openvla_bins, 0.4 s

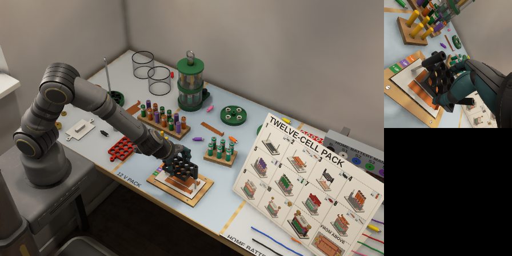R -44 128 1494, 17 79 59, 57 -57 60, 66, tips 13 1 104, 18 79 105, 4 80 105. Base. Camera 2029, 0 -72 -69

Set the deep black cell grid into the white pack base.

128 151 150 128 128 128 162 128 128 128 128 128 128 128 128 128 128 128 128
